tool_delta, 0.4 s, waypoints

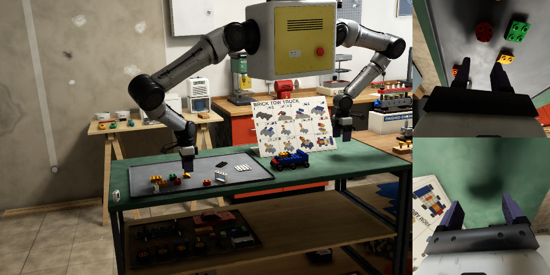R 634 514 1786, 0 100 0, 22 0 -98, 77. L -112 545 1546, 0 100 0, -23 0 97, 43. Camera 1436, -1 26 97, 100 6 0

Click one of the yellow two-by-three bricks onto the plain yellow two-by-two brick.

R500500500 L608494521500500500501
